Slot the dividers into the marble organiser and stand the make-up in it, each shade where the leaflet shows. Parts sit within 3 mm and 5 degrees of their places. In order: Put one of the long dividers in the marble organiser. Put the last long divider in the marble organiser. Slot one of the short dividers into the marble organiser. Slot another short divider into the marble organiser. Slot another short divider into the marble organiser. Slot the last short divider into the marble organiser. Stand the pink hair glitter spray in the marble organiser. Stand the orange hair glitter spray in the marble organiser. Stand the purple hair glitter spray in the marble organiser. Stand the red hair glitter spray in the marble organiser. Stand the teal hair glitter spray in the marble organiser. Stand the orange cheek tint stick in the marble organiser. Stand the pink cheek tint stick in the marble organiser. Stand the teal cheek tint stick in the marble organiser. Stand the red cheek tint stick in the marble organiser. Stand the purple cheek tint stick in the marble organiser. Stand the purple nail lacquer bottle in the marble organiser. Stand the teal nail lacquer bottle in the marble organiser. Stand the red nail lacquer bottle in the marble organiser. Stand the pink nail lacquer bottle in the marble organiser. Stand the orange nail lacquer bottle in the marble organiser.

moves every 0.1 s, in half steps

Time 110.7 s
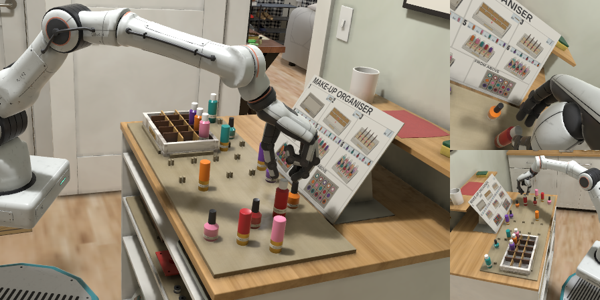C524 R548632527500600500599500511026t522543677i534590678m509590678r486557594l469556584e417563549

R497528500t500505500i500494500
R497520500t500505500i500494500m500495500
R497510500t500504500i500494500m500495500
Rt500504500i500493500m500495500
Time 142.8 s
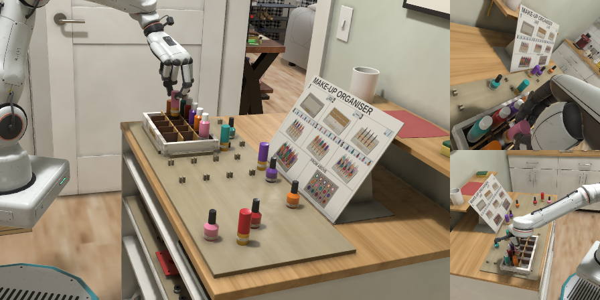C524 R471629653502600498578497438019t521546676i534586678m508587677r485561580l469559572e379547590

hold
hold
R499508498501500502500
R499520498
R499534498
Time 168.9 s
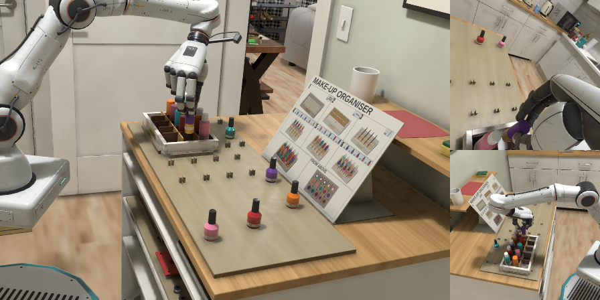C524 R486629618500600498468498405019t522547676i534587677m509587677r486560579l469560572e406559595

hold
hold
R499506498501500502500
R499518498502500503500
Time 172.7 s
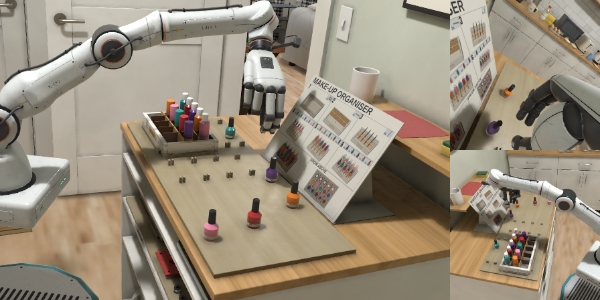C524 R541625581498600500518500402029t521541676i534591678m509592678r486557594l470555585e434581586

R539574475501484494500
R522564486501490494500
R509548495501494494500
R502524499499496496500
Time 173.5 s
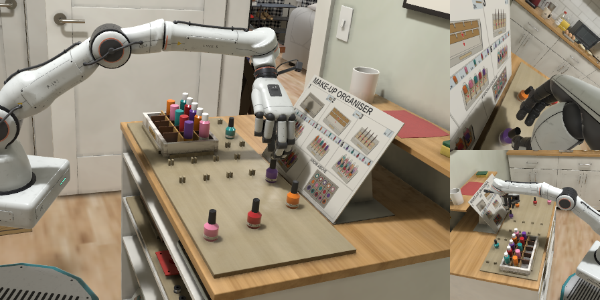C524 R547640577500600500527500404029t521541676i534591678m509592678r486557594l470555585e433579583

R498532497t500504500i500496500m500495500
R498534497
R497524500t500504500i500496500m500495500
R497512500t500503500i500496500m500495500
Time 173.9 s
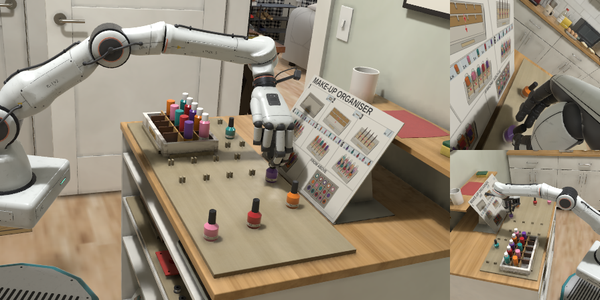C524 R547646577500600500527500404020t521545676i534587678m509586678r486557594l470555585e432579583

R499504498t500503500i500496500m500495500
Rt500503500i500496500m500495500
Rt500504500i500496500m500495500
Ri500496500m500495500
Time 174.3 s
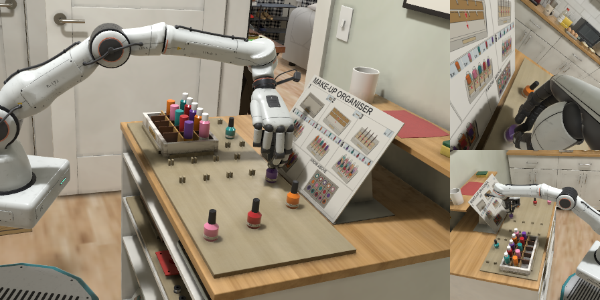C524 R547647577500600500527500404012t522549676i534583678m509581678r486557594l470555585e432579583

Rt500499500i500496500m500501500
Ri500496500m500501499
Ri500495500
Rt500503499i499500499m500497499
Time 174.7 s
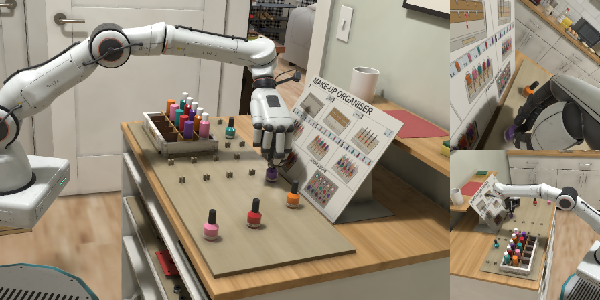C524 R547647577500600500527500404010t521548677i534578678m509581678r486557594l470555585e432579583

R497494500t500508498i499499499m500496499r500500497l500501498
R496470501t500507498i499500499r500500496l501500496
R494440502i500498500r500500496l501501496
R485414509500498500500t500507498i499497499m499496498r500500496l501501496
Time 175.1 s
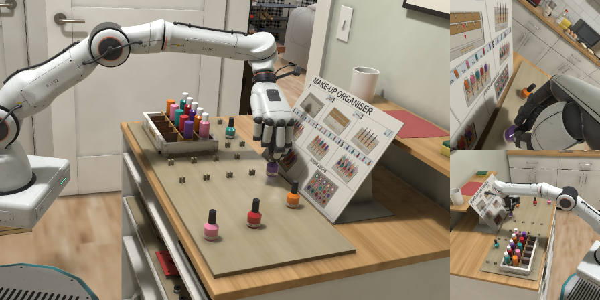C524 R547641577501600500527500404008t522550676i534579678m509580678r486557590l470556581e432578583

R473406521i499496499m499495498r500500496l501501496
R459408535t501508498r500501496
R446418547498498501500t501510498m500494498r500501496l500501497
R437434556i499496498r499501496l500501497
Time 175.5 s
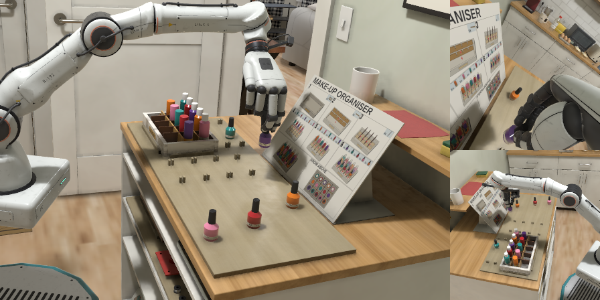C524 R539622585501600500529500404007t522550676i533578678m509579678r487557585l470557577e425571585

R428446564498498501500i499495498r499501496l500501497
R422460569t500510497m499494497l500501497
R419468568501498502500r500502498l500501498
R419478571500496503500
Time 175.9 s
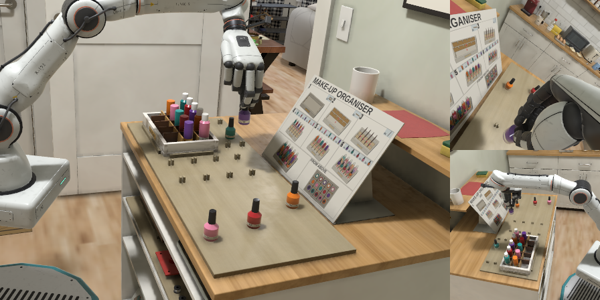C524 R525613597502600499530499405007t521551676i533578678m509579678r486558581l469559573e413561588

R419482571m500494497r500502499
R418490574500498503500
R415492574r499502499
R417496572501498502500
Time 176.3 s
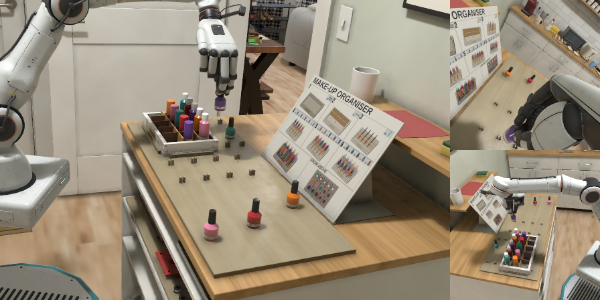C524 R505610615502600499532498405006t521551676i533577677m509579678r486561580l469559573e401555591

R417498572
R415500574500498503500
R415500574500496503500
R417502572
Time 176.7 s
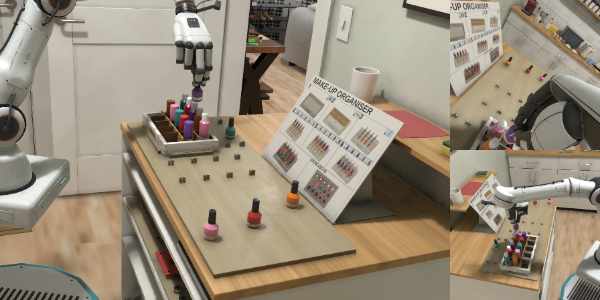C524 R487609631502600499534498406006t521551676i533577677m509579678r485561580l469559573e392551593

R417504572500498503500
R417510572500498503500
R417518572
R422530569501498502500
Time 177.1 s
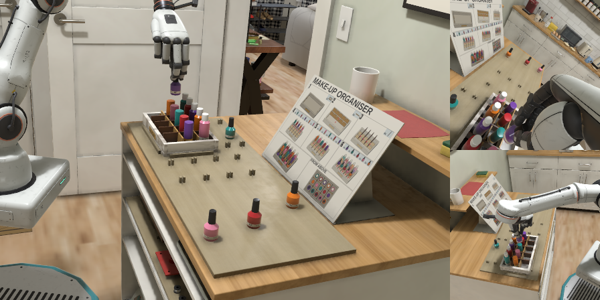C524 R469612647502600498535497406006t521551676i533577677m509579678r485561580l469559573e387551597

R428542564
R441558551501498504500
R454572538501498504500
R475568520
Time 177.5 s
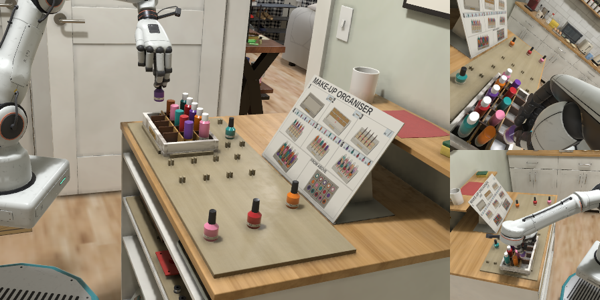C524 R456624659501600498536497407006t521551676i533577677m509579678r485561580l469559573e384552602

R489552506
R497528500
Rt500510497i499497499m500493497
hold
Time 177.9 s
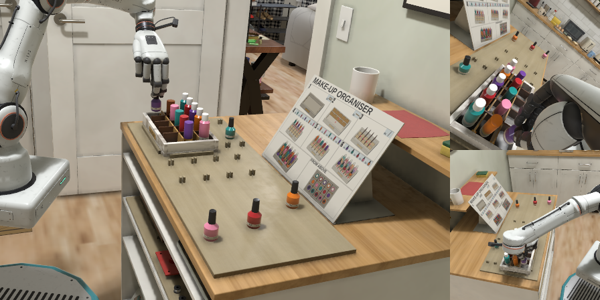C524 R455631660501600498536498407006t521551676i533577677m509579678r485561580l469559573e384553603

Rt499506498i500498499m500495497
R499500498
R500508497
R503520498501500502500
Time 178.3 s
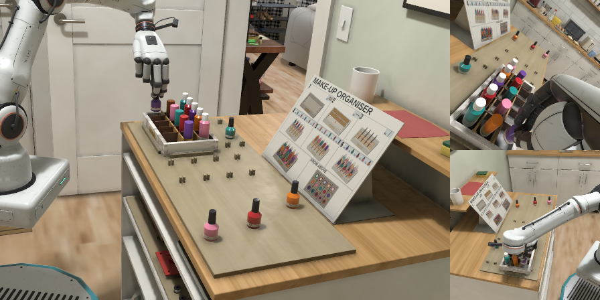C524 R455632660501600498536498407007t521550676i534577677m509579677r485561580l469559573e385553603

R503532498
R500540497
R498536497t500508498m499494498
R499528498t500510498
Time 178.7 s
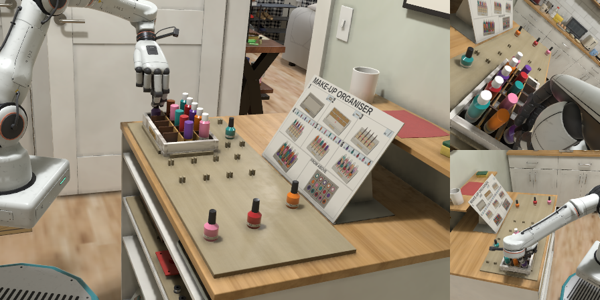C524 R456640660500600499536499407007t521550676i534577677m509579677r485561580l469559573e386554604

R499518498t500511497i499497499m500493497
R499512498t500508498i499498500
Rt500507498m500494497
Rt499506498
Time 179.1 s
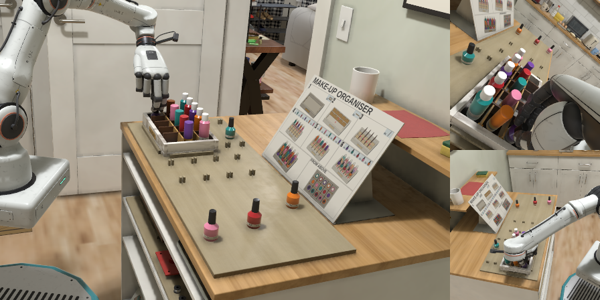C524 R455643660500600499536499407007t521551677i534578678m509579678r485561580l469559573e386554605

hold
Ri500499499
Rt500506498m500496498
R499500498t500502499i500499500m500499499
